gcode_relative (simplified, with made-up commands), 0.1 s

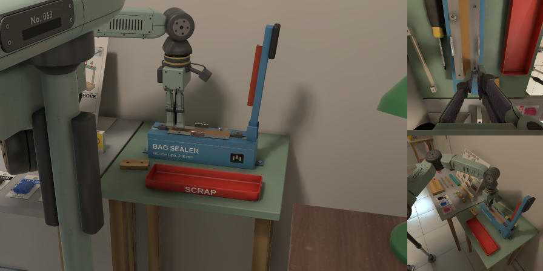R 734 -52 111, 0 0 -100, -99 -11 0, 9. Base. Camera -449 -498 642, 87 27 -41, 31 -95 3

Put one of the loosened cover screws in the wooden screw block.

G91 G1 X-5.2 Y5.7 Z3.8 A0.0 B0.0 C0.0 S0.0
